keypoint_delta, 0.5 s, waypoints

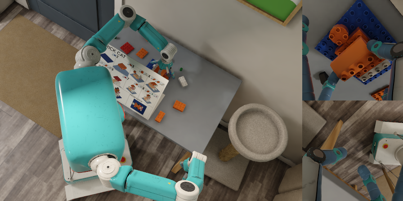R 381 1668 324, 0 100 0, -89 0 46, 26, tips 0 -20 123, 96 0 109, 0 20 123, -95 0 110. L 257 1660 899, 0 100 0, -58 0 -81, 57, tips 0 34 122, 77 0 122, 0 -36 122, -85 0 118. Base. Camera 1732, 10 92 39, 99 -11 0

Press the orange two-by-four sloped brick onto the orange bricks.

R500500500496500502504500498t500500500i500500500m500500500r498500498 L499521500510500512492500487t500469486i500500500m500543477r499500499 B500500500
